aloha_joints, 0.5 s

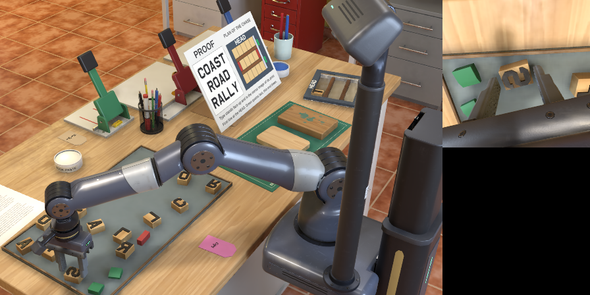R joints -47 73 27 0 79 -56, 515 488 42, 1 0 -100, 97 23 1, 50. Torso joints 445. Base. Camera -411 1216 1189, 45 -68 -57, -83 -55 0
[-0.821, 1.274, 0.476, -0.006, 1.387, -0.983, 0.45, 0.445, 0.000, 0.000, 0.000]

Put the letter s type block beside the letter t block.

[-0.820, 1.282, 0.480, -0.005, 1.374, -0.983, 0.45, 0.445, 0.000, 0.000, 0.000]
